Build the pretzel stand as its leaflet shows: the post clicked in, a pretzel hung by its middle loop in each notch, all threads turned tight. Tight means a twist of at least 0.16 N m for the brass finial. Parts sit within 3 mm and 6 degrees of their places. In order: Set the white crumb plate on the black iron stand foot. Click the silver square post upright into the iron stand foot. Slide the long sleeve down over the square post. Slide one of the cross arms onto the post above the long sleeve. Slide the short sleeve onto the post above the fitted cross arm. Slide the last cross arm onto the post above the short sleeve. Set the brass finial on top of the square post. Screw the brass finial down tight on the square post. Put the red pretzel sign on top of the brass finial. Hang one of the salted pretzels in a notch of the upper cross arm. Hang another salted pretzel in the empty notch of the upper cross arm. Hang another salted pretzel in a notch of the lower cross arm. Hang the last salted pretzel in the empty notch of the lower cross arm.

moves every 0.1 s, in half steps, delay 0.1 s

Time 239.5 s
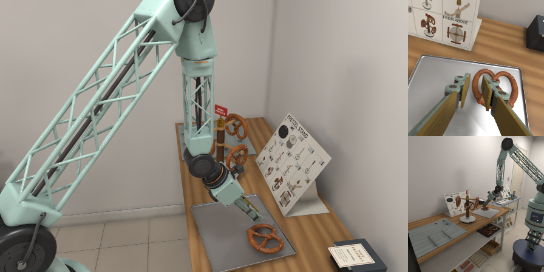C528 R545699464558580515526500403029e490515446

R517540504
R514536503
R506518499
hold
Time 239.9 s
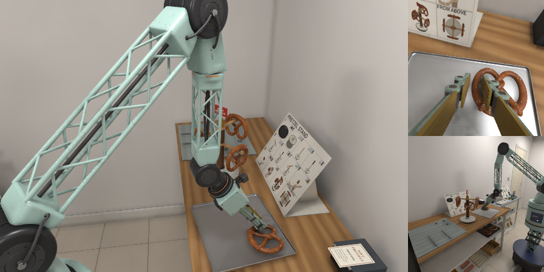C528 R548707464558580515526500403029e496522448

hold
R500500500500500500471
hold
hold
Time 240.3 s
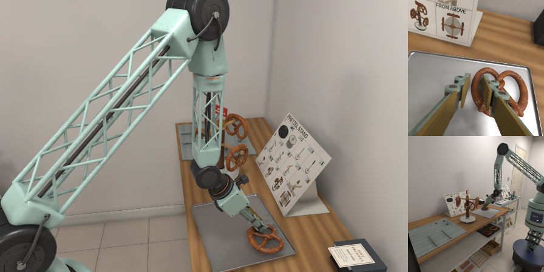C528 R548707464558580515526500403023e496522448

hold
hold
hold
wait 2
R500482500
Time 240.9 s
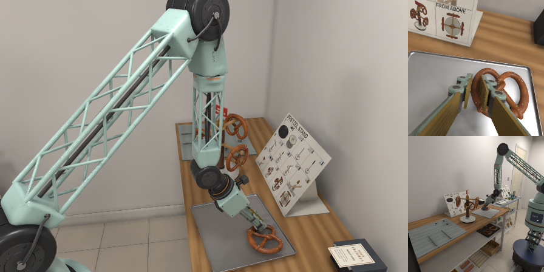C528 R548708464558580516526500403019e496522448

R498462501
R497446503500502500500
R494440507502508499500
R484434518507520497500
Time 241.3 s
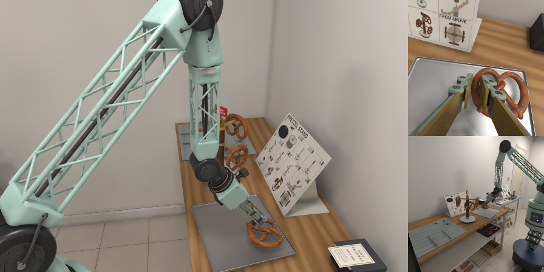C528 R547697465559579515523501403019e489513444

R472430527512530493500
R466434532514534492500
R463436531516534491500
R459440531517532493500
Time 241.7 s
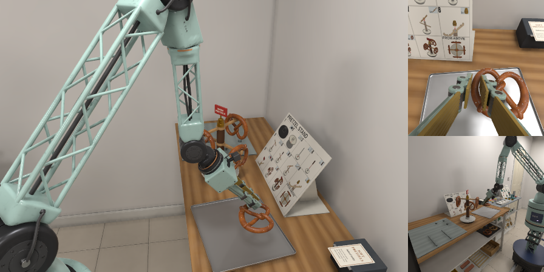C528 R541682471565575510501512401019e472503447

R456442530517532493500
R454448531517532493500
R453452531518532492500
R451456532518532492500
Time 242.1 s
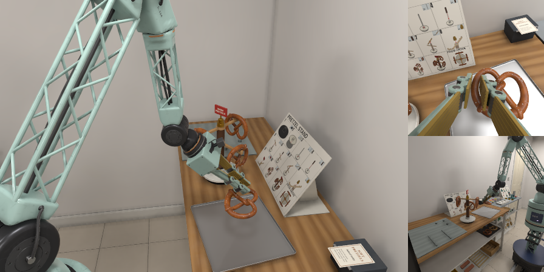C528 R531671478570571504478527406019e456496450

R449458533519532494500
R447462534521532493500
R450466535521530493500
R449470539520528491500
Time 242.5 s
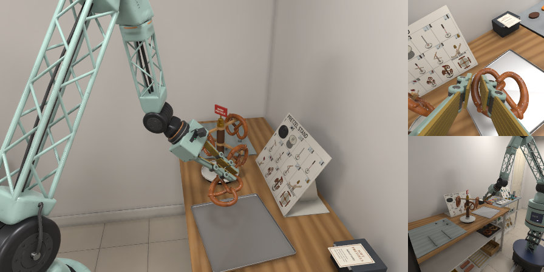C528 R519662485574567498459543419019e441493454

R448474540521528493500
R447476543522528491500
R447478543522530491500
R445482545522528491500
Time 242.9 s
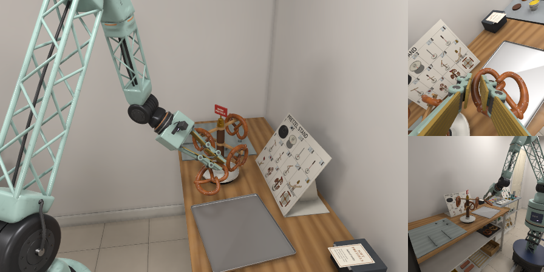C528 R507656494577563493447558439019e429493459

R445486545522528491500
R446488547522528491500
R446490547521526489500
R446494547521526489500
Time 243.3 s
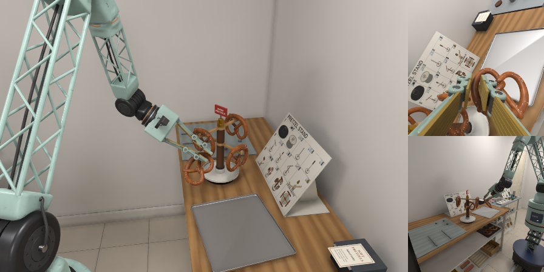C528 R495654504579559487441571462019e419496466

R446496547523526488500
R449498548522528486500
R451498547522526486500
R453500547522526486500
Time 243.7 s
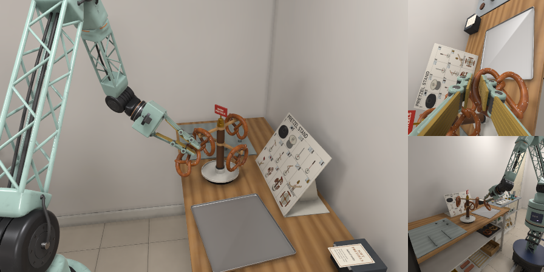C528 R484653514581555479443581488019e410503475

R457502542520524487500
R474504526512514493500
R491502510
hold
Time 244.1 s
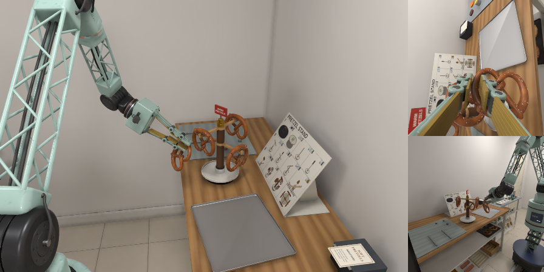C528 R478653521582552475447585502019e405509481

hold
R502500499500500500500
R502500499
R491500510505506496500
